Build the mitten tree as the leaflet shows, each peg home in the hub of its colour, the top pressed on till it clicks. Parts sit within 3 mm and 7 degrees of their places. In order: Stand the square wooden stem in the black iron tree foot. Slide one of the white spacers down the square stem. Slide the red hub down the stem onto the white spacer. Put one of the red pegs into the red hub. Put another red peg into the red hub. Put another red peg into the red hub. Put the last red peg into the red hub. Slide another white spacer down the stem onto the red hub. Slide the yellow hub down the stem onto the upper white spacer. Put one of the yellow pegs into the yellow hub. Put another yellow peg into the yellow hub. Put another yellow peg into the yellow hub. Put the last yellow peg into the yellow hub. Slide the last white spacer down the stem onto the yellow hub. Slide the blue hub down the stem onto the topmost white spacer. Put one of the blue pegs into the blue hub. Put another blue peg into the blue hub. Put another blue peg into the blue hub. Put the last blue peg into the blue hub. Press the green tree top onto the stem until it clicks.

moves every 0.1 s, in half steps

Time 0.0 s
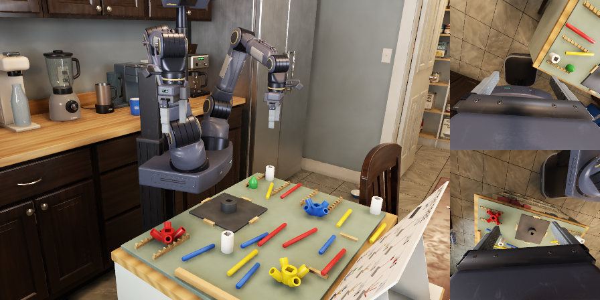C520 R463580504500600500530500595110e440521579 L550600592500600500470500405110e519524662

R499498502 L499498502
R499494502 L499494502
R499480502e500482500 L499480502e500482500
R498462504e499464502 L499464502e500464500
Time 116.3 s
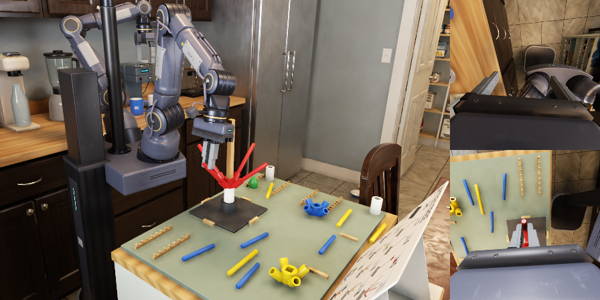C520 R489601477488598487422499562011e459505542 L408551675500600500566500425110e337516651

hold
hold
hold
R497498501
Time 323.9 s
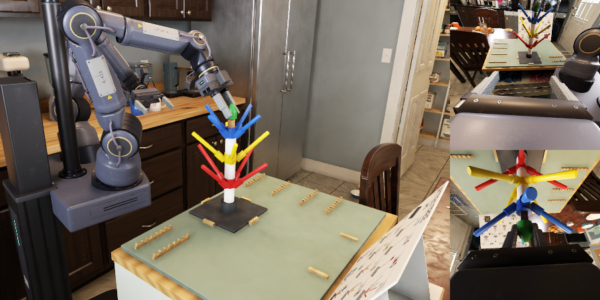C520 R506569497551579467554500584031e411507476 L437587588563534430426500433110e367505595

R498510499
R498508499
R498506499
R498504499
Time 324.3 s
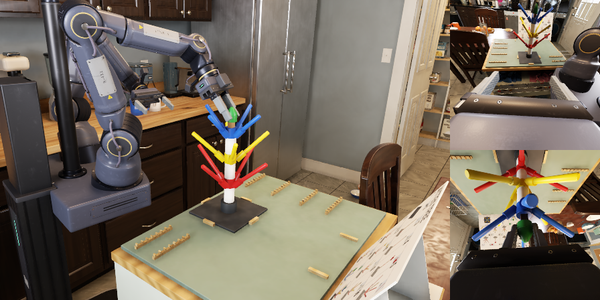C520 R506571497551580467554500584031e411507476 L437587588563534430426500433110e367505595

hold
hold
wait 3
R497500501
hold
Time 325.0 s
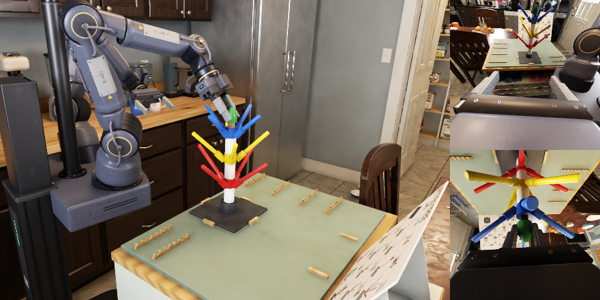C520 R506571497551580467554500584031e411507476 L437587588563534430426500433110e367505595

R497498501498500499500
hold
hold
R498502499
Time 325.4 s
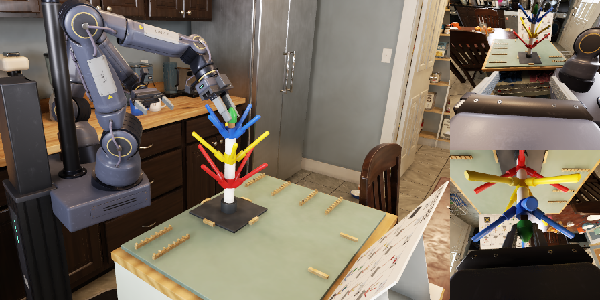C520 R506571497551579467554500584031e411507476 L437587588563534430426500433110e367505595

hold
R498506499
R498508499
R498510499
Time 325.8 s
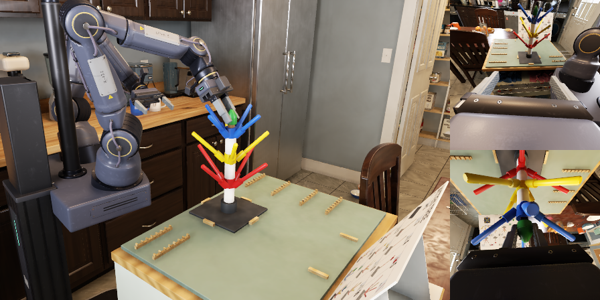C520 R506573497551579467554501584031e412507476 L437587588563534430426500433110e367505595

R498508499
R496508500
R496512498501500503500
hold
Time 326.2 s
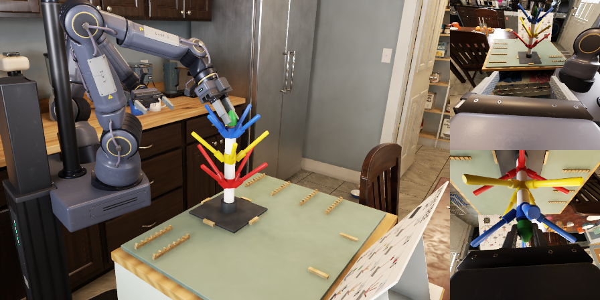C520 R506574497552579467554500584031e412506476 L437587588563534430426500433110e367505595

R498512499
R498512499
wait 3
R499508497
R499506497
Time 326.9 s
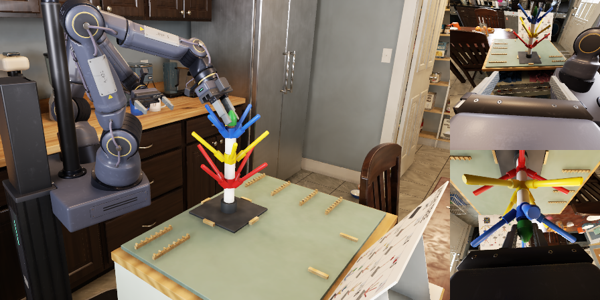C520 R506574497552579467554500584031e412506476 L437587588563534430426500433110e367505595

R498500499
R496494498
R496486498
R496478498
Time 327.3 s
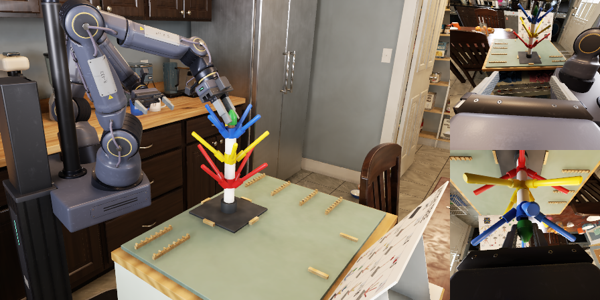C520 R506573497551579467554500584031e411507476 L437587588563534430426500433110e367505595

R497476501
R497478501
R498480499
R498484499
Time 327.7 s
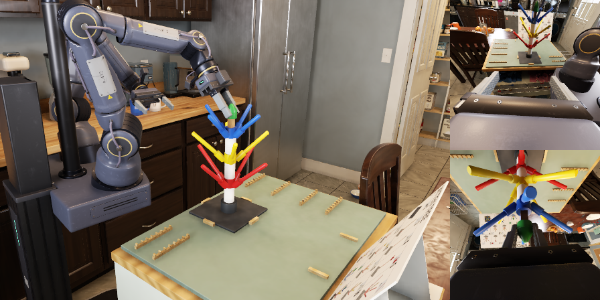C520 R506568497551579467554500584031e411507476 L437587588563534430426500433110e367505595

R498490499
hold
hold
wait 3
R496502498
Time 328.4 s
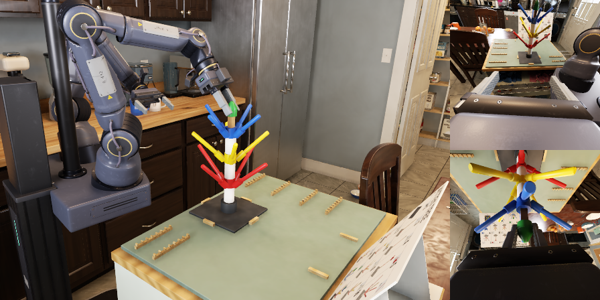C520 R506567497551579467554501584031e411507476 L437587588563534430426500433110e367505595

R496504498
R496510498
R498516499
R498520499
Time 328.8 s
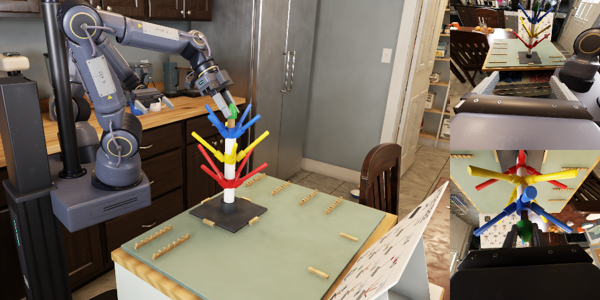C520 R506569497551579467554500584031e411507476 L437587588563534430426500433110e367505595

R496520498
R496518498
R496514498
R498508499
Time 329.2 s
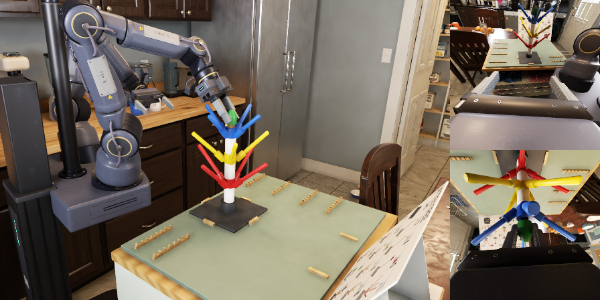C520 R506573497551579467554500584031e412507476 L437587588563534430426500433110e367505595

R498504499
R498502499
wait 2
R496502498500500500510
R496502498500500500508
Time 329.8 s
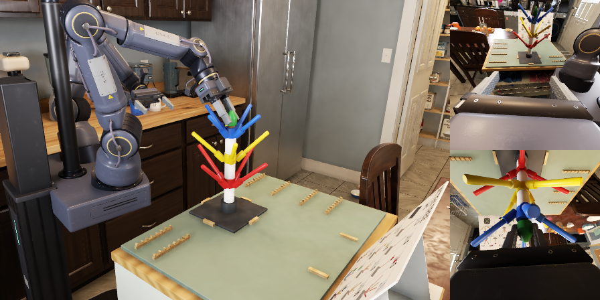C520 R506574497551579467554500584031e412507476 L437587588563534430426500433110e367505595

hold
hold
hold
hold
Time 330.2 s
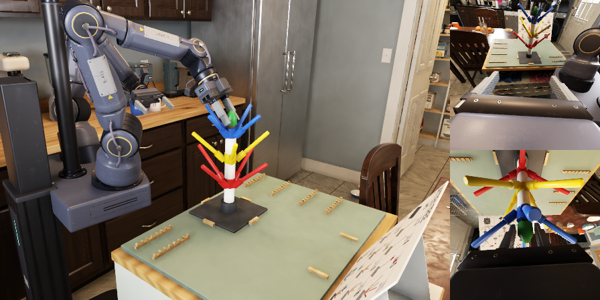C520 R506574497551579467554500584039e412507476 L437587588563534430426500433110e367505595

R497496501
R495492502
R490484506
R484476509
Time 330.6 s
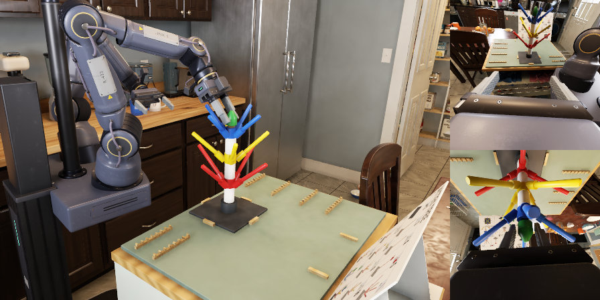C520 R505573497551579467554500584039e411507476 L437587588563534430426500433110e367505595

R478468511
R475462514
R468456517
R459452521
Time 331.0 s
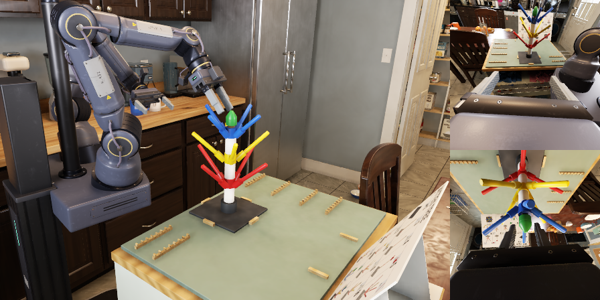C520 R500565501551579467554500584039e407508475 L437587588563534430426500433110e367505595

R442454524500502500521
R420460528
R408470528
R410484525
